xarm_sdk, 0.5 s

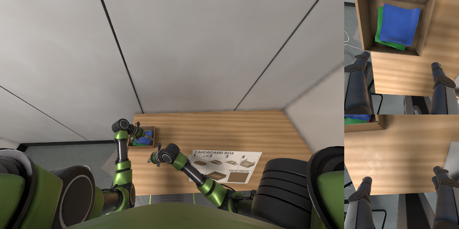R 277 79 172, 8 1 -100, 6 -100 -1, 126, tips 0 -75 146, 12 74 147, -12 74 146. L 427 221 167, 3 0 -100, 4 -100 0, 126, tips 0 75 146, 12 -74 147, -12 -74 147. Base. Camera 103 0 971, 56 0 -83, -1 -100 0
right.set_servo_cartesian([276.5, 79.4, 172.1, -179.6, -4.5, 3.1])
right.set_gripper_position(850)
right.move_thumb(0.0, -75.2, 146.0)
right.move_index(11.5, 74.4, 147.1)
right.move_middle(-11.5, 73.8, 146.2)
left.set_servo_cartesian([427.1, 220.9, 166.9, 179.9, -1.6, 2.1])
left.set_gripper_position(850)
left.move_thumb(0.0, 75.3, 145.8)
left.move_index(11.5, -74.4, 146.9)
left.move_middle(-11.5, -73.6, 147.0)
base.move(0.0, 0.0, 0.0)

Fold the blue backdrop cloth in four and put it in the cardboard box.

right.set_servo_cartesian([205.0, 21.0, 171.5, -179.9, -1.5, 3.2])
right.move_thumb(0.0, -75.1, 146.0)
right.move_index(11.5, 74.3, 147.1)
right.move_middle(-11.5, 73.7, 146.2)
left.set_servo_cartesian([340.0, 197.0, 168.0, 180.2, -3.0, 2.5])
left.move_thumb(0.0, 74.6, 145.3)
left.move_index(11.5, -74.3, 147.0)
left.move_middle(-11.5, -73.0, 146.5)
